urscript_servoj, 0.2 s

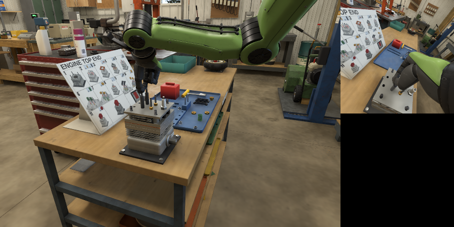R joints 4 39 98 -105 111, 417 -498 1025, 20 -9 -98, -36 -93 1, 0, tips 20 41 120, 17 53 121, 6 45 63, -10 43 55. Torso joints 899. Base. Camera 334 155 1240, -1 -91 -42, -100 1 -1
servoj([0.0723, 0.6869, 1.7114, -1.8255, 1.9450])
rq_move(255)
set_thumb([0.020, 0.041, 0.120])
set_index([0.017, 0.053, 0.121])
set_middle([0.006, 0.045, 0.063])
set_ring([-0.010, 0.043, 0.055])
set_torso([0.899])
set_base([0.000, 0.000, 0.0000])

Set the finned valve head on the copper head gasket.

servoj([0.0732, 0.6907, 1.7189, -1.8424, 1.9416])
rq_move(238)
set_thumb([0.015, 0.030, 0.124])
set_index([0.016, 0.063, 0.125])
set_middle([0.006, 0.044, 0.067])
set_ring([-0.010, 0.042, 0.060])
set_base([0.000, 0.000, -0.0001])
